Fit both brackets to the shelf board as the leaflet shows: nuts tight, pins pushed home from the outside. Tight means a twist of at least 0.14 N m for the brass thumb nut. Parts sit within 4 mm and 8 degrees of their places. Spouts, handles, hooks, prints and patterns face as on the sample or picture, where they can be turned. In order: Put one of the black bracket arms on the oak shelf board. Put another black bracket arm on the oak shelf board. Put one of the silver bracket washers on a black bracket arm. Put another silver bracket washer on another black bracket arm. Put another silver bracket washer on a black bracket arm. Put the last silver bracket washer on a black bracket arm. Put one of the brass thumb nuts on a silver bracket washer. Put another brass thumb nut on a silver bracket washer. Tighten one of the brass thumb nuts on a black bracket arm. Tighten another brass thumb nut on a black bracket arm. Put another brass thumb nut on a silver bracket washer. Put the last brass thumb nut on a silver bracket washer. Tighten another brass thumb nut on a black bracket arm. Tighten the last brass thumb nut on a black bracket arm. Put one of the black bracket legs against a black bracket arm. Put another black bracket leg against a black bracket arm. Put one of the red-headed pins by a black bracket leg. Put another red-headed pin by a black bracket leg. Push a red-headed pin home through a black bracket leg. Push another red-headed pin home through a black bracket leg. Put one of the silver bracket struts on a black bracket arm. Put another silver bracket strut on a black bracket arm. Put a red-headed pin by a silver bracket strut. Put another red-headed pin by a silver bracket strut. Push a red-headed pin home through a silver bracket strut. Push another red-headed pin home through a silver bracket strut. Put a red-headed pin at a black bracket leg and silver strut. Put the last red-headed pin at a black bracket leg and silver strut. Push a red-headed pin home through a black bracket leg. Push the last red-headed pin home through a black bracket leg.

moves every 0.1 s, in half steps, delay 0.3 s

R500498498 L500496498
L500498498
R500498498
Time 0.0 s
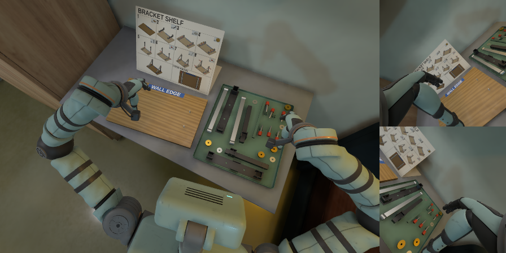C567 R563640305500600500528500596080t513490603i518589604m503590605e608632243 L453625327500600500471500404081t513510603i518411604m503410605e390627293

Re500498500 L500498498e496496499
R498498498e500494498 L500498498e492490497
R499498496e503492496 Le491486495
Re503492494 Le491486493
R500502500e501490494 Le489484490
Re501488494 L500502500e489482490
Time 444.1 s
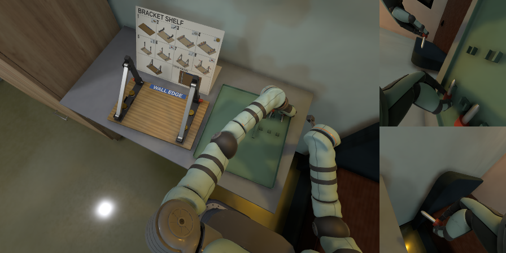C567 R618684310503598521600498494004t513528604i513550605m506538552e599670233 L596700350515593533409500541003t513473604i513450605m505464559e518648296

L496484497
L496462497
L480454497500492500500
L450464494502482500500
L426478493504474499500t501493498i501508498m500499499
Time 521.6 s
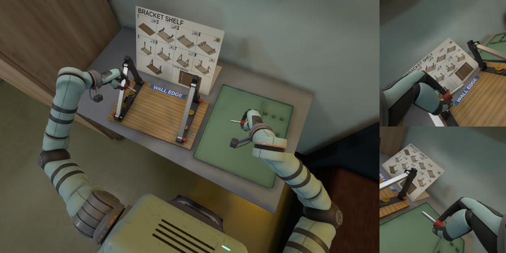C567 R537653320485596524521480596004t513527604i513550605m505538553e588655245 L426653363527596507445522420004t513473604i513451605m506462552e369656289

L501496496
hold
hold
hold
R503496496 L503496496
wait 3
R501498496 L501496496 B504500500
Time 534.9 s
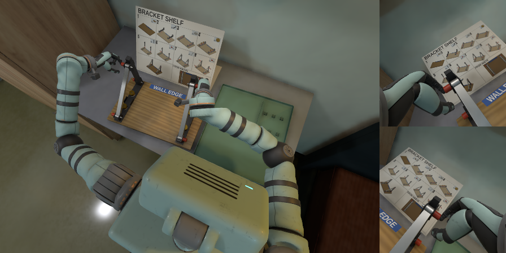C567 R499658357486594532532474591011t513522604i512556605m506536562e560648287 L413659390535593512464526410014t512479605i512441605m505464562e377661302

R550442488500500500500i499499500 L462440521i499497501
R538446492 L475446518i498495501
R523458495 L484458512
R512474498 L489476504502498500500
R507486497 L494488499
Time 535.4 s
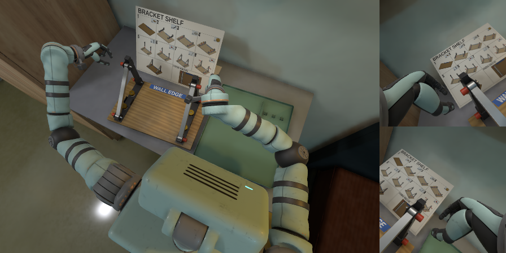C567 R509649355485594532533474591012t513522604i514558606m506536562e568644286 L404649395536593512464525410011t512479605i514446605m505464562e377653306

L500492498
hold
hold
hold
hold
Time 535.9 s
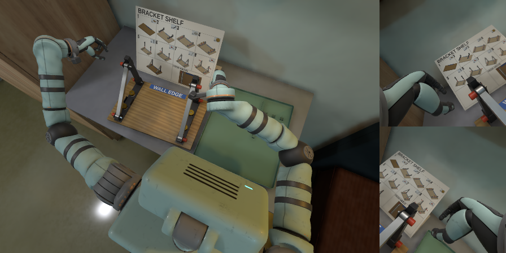C567 R512645355485594532533474591012t513522604i513558606m506536562e570641285 L402645397535593513465526410013t512479605i513444605m505464562e377648308

R501490480t500494501i500505500 L486490486t500504500i500495500
R502482464t500488501i500511500 L471484477t500510500i500490500
R502480458t500483500i500516499 L468480473t501515500i500485500
R502480458t500486500i500514500 L468480471t501515500i500485500
R502480458 L468480473
R502482460 L467480475
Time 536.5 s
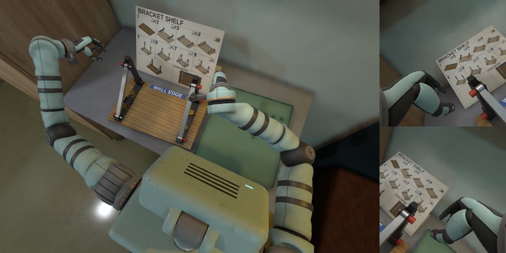C567 R512643351485594532533474591019t513517605i513562606m506536562e572640285 L399644395535593513465526410018t512482605i513439606m505464562e376648307

R501486468t500498500 L473484480
R502488476 L482486483
R502492486 L492490489
R501494492 L497494493
hold
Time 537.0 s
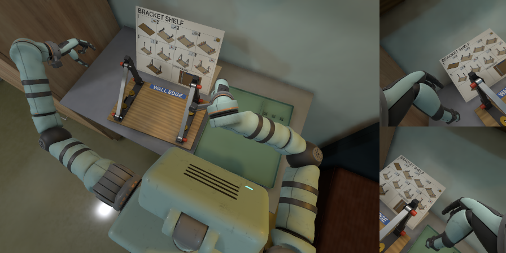C567 R512639341485593532533474591040t513503605i513576606m506536562e575638284 L390640388536593513465526410040t513497605i513425606m505464562e374646303

hold
hold
hold
hold
hold
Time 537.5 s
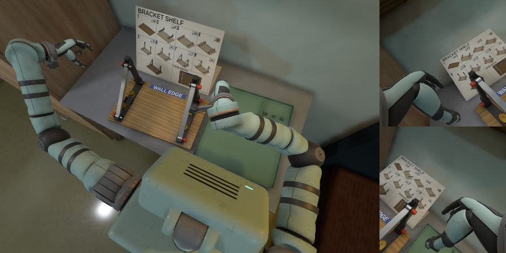C567 R513638340485594532533474591041t513503605i513576606m506536562e575637284 L389639387535593513465526410040t513497605i513425606m505464562e374646303

hold
hold
hold
hold
hold
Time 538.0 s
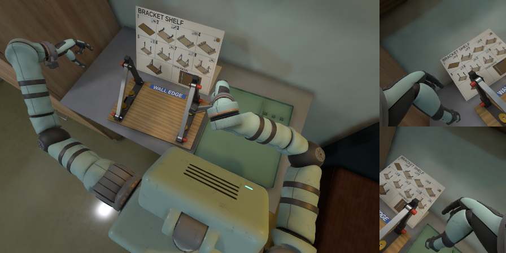C567 R513638340485594532533474591041t513503605i513576606m506536562e575637284 L389639387535593513465526410040t513497605i513425606m505464562e374646303

done
